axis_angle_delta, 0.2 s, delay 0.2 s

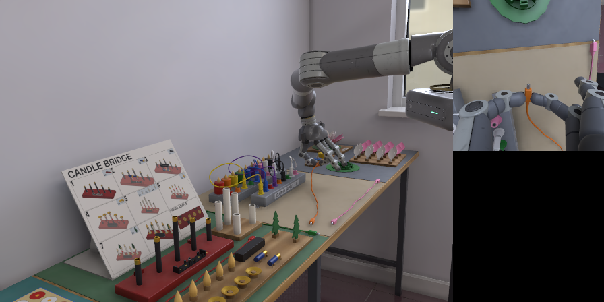R 260 -574 68, -22 4 -97, -64 74 18, 7, tips 0 -17 157, 30 97 175, 0 13 160, -30 103 173. Base. Camera 798 1182 570, -9 -97 -23, -99 10 -4

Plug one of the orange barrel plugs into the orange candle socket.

position: 4.9 -2.3 -1.4; rotation: 0.09 0.78 -0.62 3.0; gripper: 0.0; thumb: 0.0 0.4 -0.2; index: 0.0 -0.2 0.1; middle: 0.0 -0.7 -0.3; ring: 0.0 -0.7 0.3
